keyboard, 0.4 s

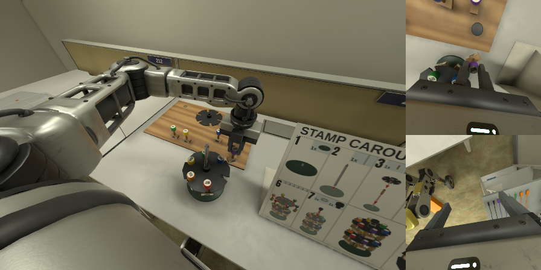R 496 198 -365, 0 100 0, 85 0 -52, 110. L 110 363 297, 0 100 0, 90 0 -44, 22. Base. Head 31 45. Camera 481, 0 70 71, 100 0 0

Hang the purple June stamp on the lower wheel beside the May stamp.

L> d14 r1 s39 q16 x22
